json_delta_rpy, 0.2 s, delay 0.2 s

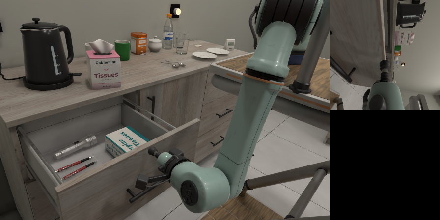R 326 495 205, 97 -17 -17, 20 18 96, 40. Camera -45 849 602, 61 -64 -47, -70 -71 7

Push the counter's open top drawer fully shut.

{"arm": {"position": {"x": -0.1, "y": -0.2, "z": -10.3}, "rotation": {"roll": 1.1, "pitch": -2.2, "yaw": 3.1}}}
